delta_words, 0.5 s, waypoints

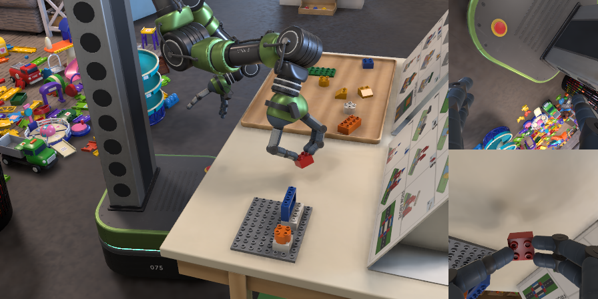R 131 659 941, 30 93 -23, 89 -18 41, 21, tips 0 -19 129, 12 19 131, -12 19 131. L -130 991 1762, -50 86 -3, -80 -48 -37, 126, tips 0 75 145, 12 -74 147, -12 -74 147. Base. Camera 1478, -3 56 83, 100 6 0

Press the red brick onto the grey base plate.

R left 96 down 25 near 97 tipaway 4 ccw 42 tipleft 22 close 15t500510495i500493497m500493497 L right 0 B500500500
